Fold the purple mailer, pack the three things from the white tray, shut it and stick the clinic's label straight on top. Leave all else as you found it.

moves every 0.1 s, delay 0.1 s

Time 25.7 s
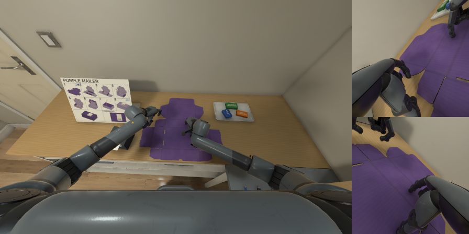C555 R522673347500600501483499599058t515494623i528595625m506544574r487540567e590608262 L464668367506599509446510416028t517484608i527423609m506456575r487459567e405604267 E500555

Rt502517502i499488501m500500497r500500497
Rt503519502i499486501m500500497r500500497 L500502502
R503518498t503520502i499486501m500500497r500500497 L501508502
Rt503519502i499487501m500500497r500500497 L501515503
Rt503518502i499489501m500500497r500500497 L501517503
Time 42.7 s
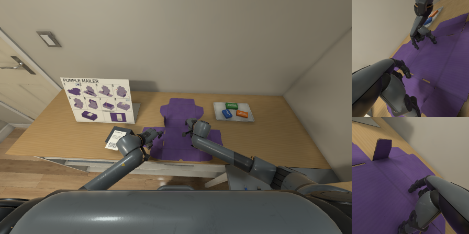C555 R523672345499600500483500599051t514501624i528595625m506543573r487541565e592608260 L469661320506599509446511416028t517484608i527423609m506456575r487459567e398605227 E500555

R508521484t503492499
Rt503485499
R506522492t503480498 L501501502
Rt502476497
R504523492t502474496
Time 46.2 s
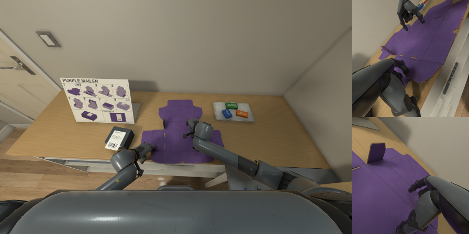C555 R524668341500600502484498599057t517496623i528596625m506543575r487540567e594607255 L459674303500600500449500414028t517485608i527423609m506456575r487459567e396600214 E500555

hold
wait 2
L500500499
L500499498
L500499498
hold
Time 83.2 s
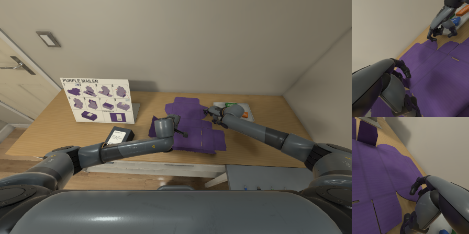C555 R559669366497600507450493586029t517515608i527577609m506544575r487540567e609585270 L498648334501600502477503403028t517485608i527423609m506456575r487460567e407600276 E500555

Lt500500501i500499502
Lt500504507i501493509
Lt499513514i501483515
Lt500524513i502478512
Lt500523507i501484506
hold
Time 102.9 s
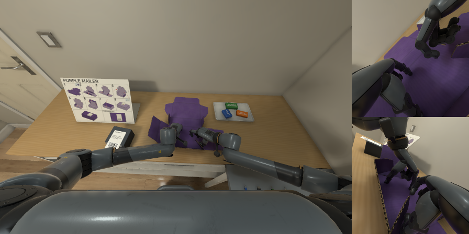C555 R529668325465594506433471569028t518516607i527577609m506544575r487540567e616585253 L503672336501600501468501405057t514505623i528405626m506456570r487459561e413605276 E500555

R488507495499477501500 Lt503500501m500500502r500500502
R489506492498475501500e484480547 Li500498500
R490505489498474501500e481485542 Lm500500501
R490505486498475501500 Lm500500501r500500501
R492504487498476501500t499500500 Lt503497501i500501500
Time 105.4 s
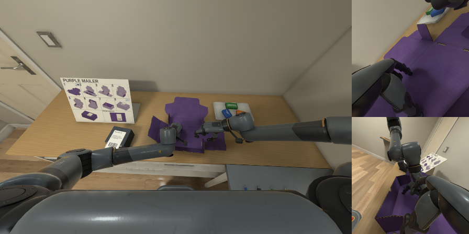C555 R537649319472595488408477533029t518515608i527577609m506544575r487540567e618549275 L503672336501600501468501405058t514504624i528405625m506456571r487459563e413605276 E500555

R524507508502525493500 Lt503494502i500504501m500500497
R519506507502520494500 Lt503496501i500502500m500500497r500499498
R517506507501518494500 Lt503498500i500501500m500500499
R518506508501520494500 Lt503499500i501500500m500500501r500500501
R521507509502522494500 Lm500500503r500500502
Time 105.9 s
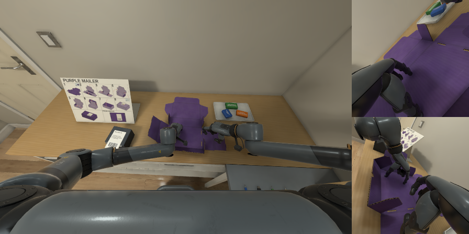C555 R550652323482598502429486569029t518515608i527577609m506544575r487540567e624555256 L503672336501600501468501405058t513504624i528405625m506456567r487459560e413605276 E500555

R526510511502523493500e499531465 Lt503499501i500499500m500500503r500501503
R533519514502521494500e496531472 Lm500500503
R539529515502516495500 Li500499500r500500502
R540535515501509497500 Lt503500500m500500502r500500502
R536536513 Lm500500502
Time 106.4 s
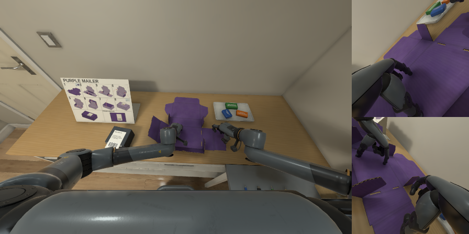C555 R566660328494599509457489590029t518515608i527577609m506544575r487540567e624569241 L503672336501600501468501405057t514504624i528405625m506456571r487460563e413605276 E500555

R527531511
R517525508 Li500498500r500500501
R506521505
R499517503
R496509503 Lm500500501
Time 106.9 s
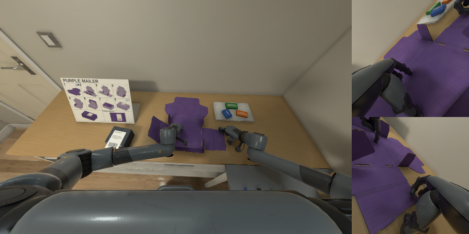C555 R579675332495599509460490591029t518515608i527577609m506544575r487540567e621578241 L503672336501600501468501405058t514505623i528405626m506456573r487460565e413605276 E500555

R496504502 Lt503500500
R495504502
R493504502t501500500
R492504502
R492502502
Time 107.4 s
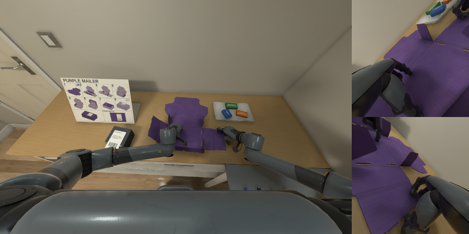C555 R577676333496599509460490591029t516515608i527577609m506544575r487540567e620580242 L503672336501600501468501405058t514504623i528404626m506456574r487459565e413605276 E500555

R493500502
R494498502t504501500
R495495502
R494492502t505501500
R494489502t506501500
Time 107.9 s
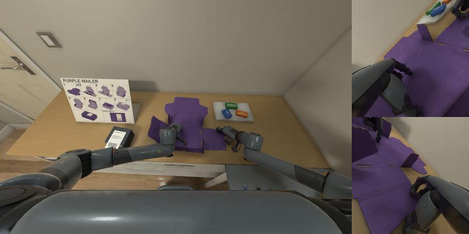C555 R576675333496600509459490591029t514515608i527577609m506544575r487540567e620579242 L502672336501600501468501405058t513505623i528405626m506456574r487459565e413605276 E500555

R493486502
R491481502t507502499
R488475502
R482466503
R476461504t505501499
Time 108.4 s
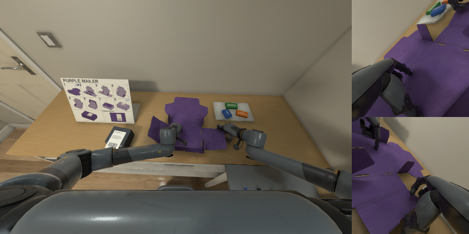C555 R574666333496599510459490591028t517516608i527577609m506544575r487540567e622573242 L502672336501600501468501405058t513505623i528405626m506456574r487459565e413605276 E500555

R469461504
R463465505
R458472505t502500500e498499516
R454479505t501500500e495509519
R451488506t500499500
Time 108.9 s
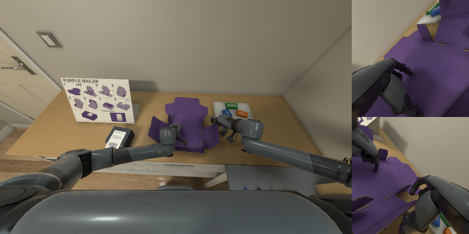C555 R558647335496599510460489591027t521517607i527577609m506544575r487540567e624565248 L503672336501600501468501405058t514505623i528404626m506456574r487459565e413605276 E500555

R451497507t499499500
R452505507t498499500
R459509506
R477507504t498499500
hold
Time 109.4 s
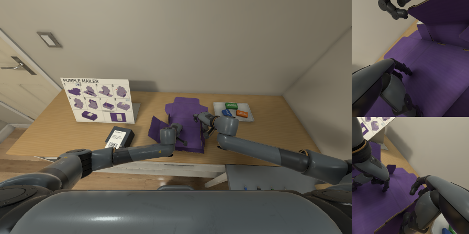C555 R533646337496599509460490591028t519516607i527577609m506544575r487540567e616582259 L503672336501600501468501405058t514505623i528404626m506456574r487459565e413605276 E500555

hold
hold
Rt500499500
R500502503
hold
R500502503
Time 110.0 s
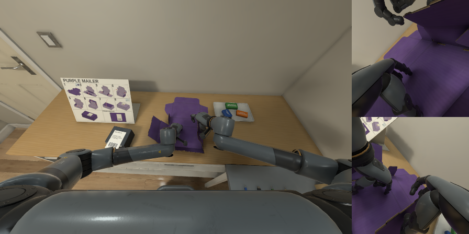C555 R531646338495599510460489591029t517515608i527577609m506544575r487540567e615583259 L503672336501600501468501405058t514505623i528404626m506456574r487459565e413605276 E500555

hold
hold
R500489505t500501500i500499500
R502477508500498500500t500507500i499494500
R508478514502491497500t500508500i500495500
R514487519504483495500t501505499i500495499m500500498r500500498
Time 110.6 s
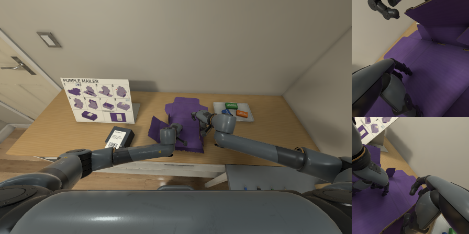C555 R532641339495599510459489590027t517517608i527575609m506544575r487540567e616580260 L503672336501600501468501405058t514505623i528404626m506456574r487459565e413605276 E500555

R518495521505478494500t501511497i499490496m500500497r500500497
R520501521505476494500t500498500i500498501m500501500r500501500
R520504520505476493500t500500501i500498502m500500501r500500501
R520505521506477493500t499499501m500500502e500467518
R518508522506476493500
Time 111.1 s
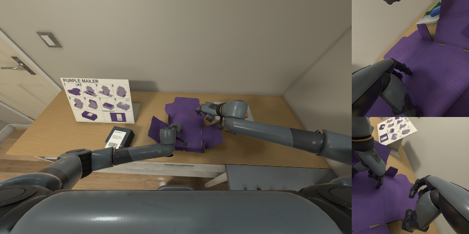C555 R541638349501598518426489566016t518523607i526568609m506544574r487541566e620564267 L503672336501600501468501405058t514505623i528404626m506456574r487459565e413605276 E500555

R514512523506476493500t500507498i499492497m500500498r500500499
R506521526507477493500t500501500i500499500m500499500r500500501
R500529527508479493500i500501500m500500501
R497532522507484493500m500500501r500500501
R497533513505489494500e481508523
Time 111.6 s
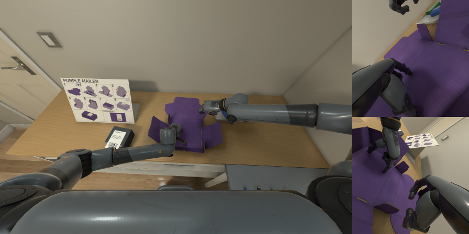C555 R547647361503594533404493528011t517527607i526565609m506543575r487540567e613550284 L503672336501600501468501405058t514505623i528404626m506456574r487459565e413605276 E500555

R499533503502494497500e489517510
R500530498e495519502
R501525494499499500500e497517499
R500518494e500513497
R500511496500500500500e502509496
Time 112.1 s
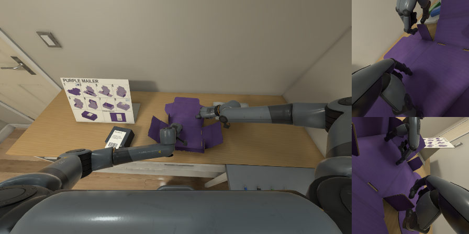C555 R546662363504593537401497517013t517526607i526567609m506544575r487540567e607557290 L503672336501600501468501405058t514505623i528404626m506456574r487459565e413605276 E500555

hold
hold
hold
Rt500505500i499495500
hold
hold
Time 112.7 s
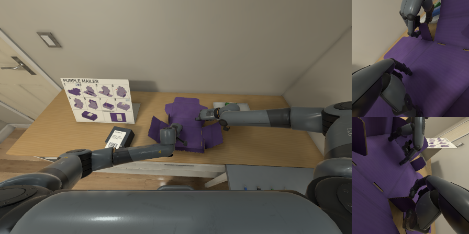C555 R546664361504593537401497517012t517527607i526566609m506544575r487540567e607560289 L503672336501600501468501405058t514505623i528404626m506456574r487459565e413605276 E500555

Ri499495500
Rt500501500i500495500
Rt500501500i500495500
Rt500502500i500495500
Rt500503500i500495500
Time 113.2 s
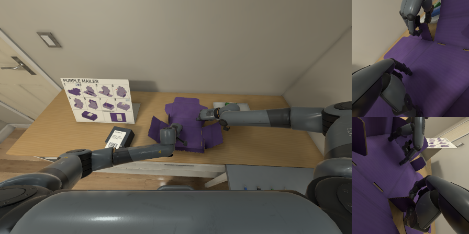C555 R546664361504593537401497517003t517531608i525558609m506544575r487540567e607560289 L503672336501600501468501405058t514505623i528404626m506456574r487459565e413605276 E500555

Rt500504500i500495500
Rt500504500i500496500
Rt500500499i500499499
Rt501503498i500497498m500500499r500500498
Rt501507496i499494495m500500497r500500497
Rt501510495i499492494r500500497
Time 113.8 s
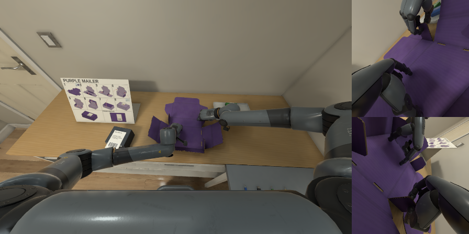C555 R546664361504593537401497517000t517534607i524552608m506544575r487540567e607560289 L503672336501600501468501405058t514505623i528404626m506456574r487459565e413605276 E500555

R501501502m500500497r500500497
R502501502t501510496i499491495m500500497r500500497
R502500501m500500497r500500497
R502499499m500500497r500500497
R501498496i499490494m500500497r500500497
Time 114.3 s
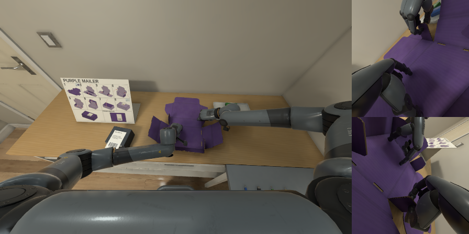C555 R546664361504593537402497517000t517536607i524551609m506544570r487540562e607560289 L503672336501600501468501405058t514505623i528404626m506456574r487459565e413605276 E500555

R500496493
R499495489i499490493m500500497r500501498
R498495485
R497495482i499489492m500500497r500501498
R496496480t501510496i499488492m500501498r500501498
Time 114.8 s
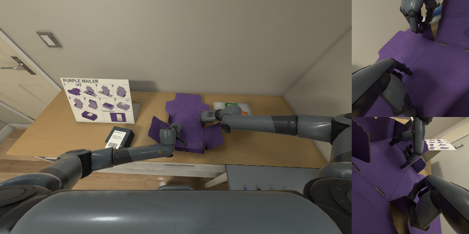C555 R546663356504593537402497517000t517537607i524552609m506544565r487541558e612563281 L503672335501600501467501406060t513507623i528404626m506456574r487459565e413605275 E500555

R495499478
R494503476
R493508476499502500500
R492513477499505500500
R490516481498510500500
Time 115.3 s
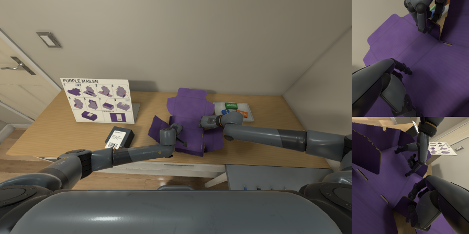C555 R545662345505592538402497519000t515536608i524551610m506545563r487542556e617570270 L503672335501600502467502406064t513509622i528402625m506456574r487459565e413605275 E500555

R488519486498517500500t504512494r500501500 L493520499
R487519492498524501500 L493520499
R487519497498528501500
R488518502498530500500
R489519506498532500500i500495496
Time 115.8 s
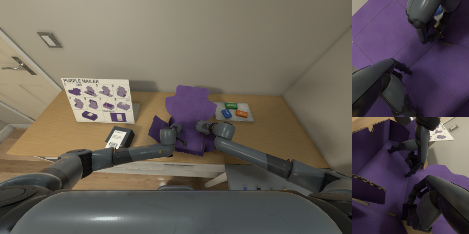C555 R539665341517592535414497551000t511532609i524546607m506546561r486543556e609595252 L503673336501600501467501406063t513508622i528401625m506456574r487459565e413605277 E500555

R490519508498530501500 L493521499
R493520509498527502500
R498518507499520502500
R502516503499511502500
hold
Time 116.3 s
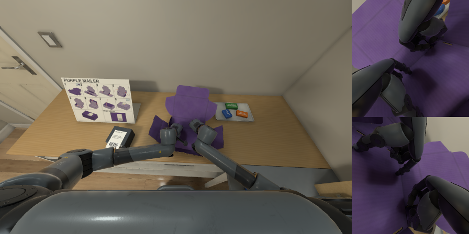C555 R533668343532592523447497585000t509531609i524545606m506547564r486543556e588614245 L504672336501600501467501406063t513508622i528401625m506456574r487459565e414605277 E500555

R507513501
hold
R507514501
R507517501
hold
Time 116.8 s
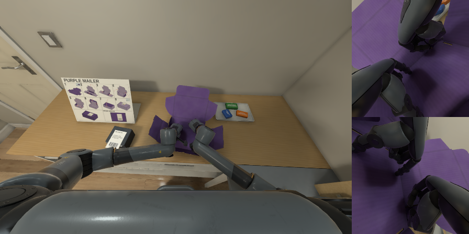C555 R533669344532592523449497586000t509531609i524545606m506547564r486544556e586614245 L504672336501600501467501406063t513508622i528401625m506456574r487459565e414605277 E500555

R508517500
hold
R508516500
hold
R508517500
R509519500
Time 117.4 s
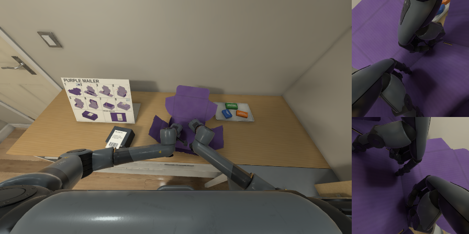C555 R533669344533592523449497586000t509531609i524545606m506547564r486544556e586615245 L504672336501600501467501406063t513508622i528401625m506456574r487459565e414605277 E500555

R509519500
hold
hold
R510519499
R510520499 L494521500502498501500
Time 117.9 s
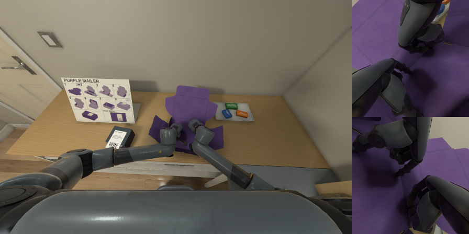C555 R533669344533592523449496586000t510532609i524546607m506547564r486544556e586615245 L504673336501600501467501406063t514508622i528401625m506456574r487459565e415605277 E500555

L494521500500498502500
R511521499 L494521500498498502500
L494521501498498503500
R511521500 L495522501498498503500
R511522500
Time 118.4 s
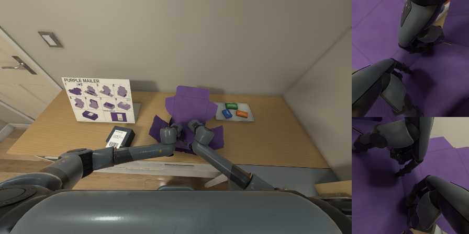C554 R532670344533591524448496586000t512533609i524547608m506546564r486544556e586615245 L504673336501600499467500406063t514507623i529399625m506456574r487459565e415605278 E500555

hold
R512522499
R512523499
hold
R512523499496502503500
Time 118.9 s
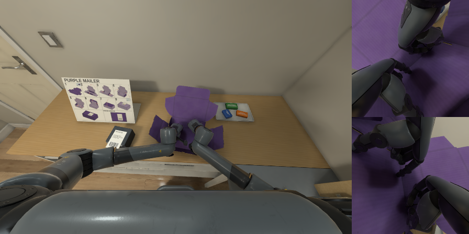C554 R532670345533591524448496586000t512533609i524547608m506546564r486544556e585615246 L504673336502600499467500406063t514507623i529399625m506456574r487459565e415605278 E500555

R513522498t507517491i499491492
R514521498t508523487i499486488
R515520498t508524486i499485487
R518520496t509526486i499484486
R520520494
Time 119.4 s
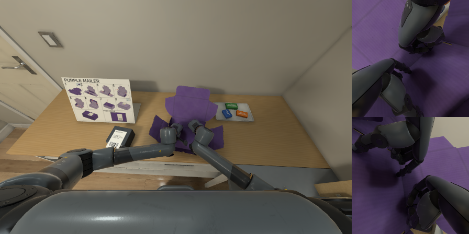C554 R533670344533591524448496585000t512533609i524547608m506546564r486544557e586615245 L504673336502600499467500406063t514507623i529400625m506456574r487459565e415605278 E500555

R520521493
R519522493
R518523494
R516523494
R515524493
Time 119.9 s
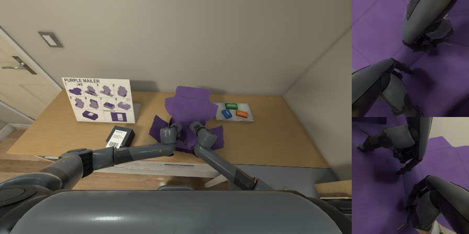C554 R535669341533591526448495585000t512535610i524547608m506546563r486544557e588614242 L504673336501600499467500406063t514507623i529399625m506456574r487459565e415605278 E500555

R514524493
R513524493 L495522501
R511523493
R510522495
R509520498
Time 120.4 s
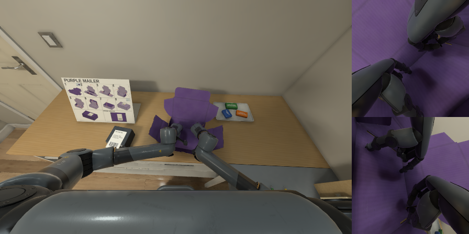C554 R536669337534590526448495585000t512535610i524546608m506545563r486543555e589614238 L504673336501600500467500406063t514507623i529399625m506456574r487459565e415605278 E500555

hold
hold
R507514499495502503500t509523485i499486487
R507509498496501501500t508520486i499488488
R506506499496498501500t508519488i499489490
